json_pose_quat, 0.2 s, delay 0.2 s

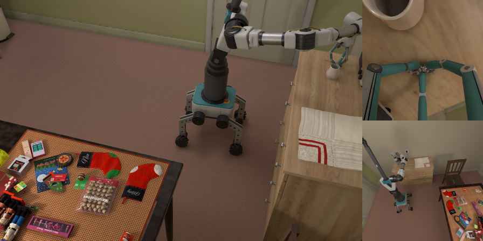R 722 -70 837, 0 0 -100, -41 91 0, 15, tips 0 -13 198, 11 7 198, -13 7 198. Base. Camera 184 -2005 2228, -14 68 -72, 98 20 -1
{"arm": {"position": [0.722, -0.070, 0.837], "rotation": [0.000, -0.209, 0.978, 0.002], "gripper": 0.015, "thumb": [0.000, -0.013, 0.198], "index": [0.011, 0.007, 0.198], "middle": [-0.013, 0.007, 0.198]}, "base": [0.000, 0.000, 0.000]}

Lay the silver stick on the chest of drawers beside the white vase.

{"arm": {"position": [0.722, -0.070, 0.833], "gripper": 0.000, "thumb": [0.000, -0.012, 0.198], "index": [0.010, 0.007, 0.198], "middle": [-0.009, 0.005, 0.197]}}
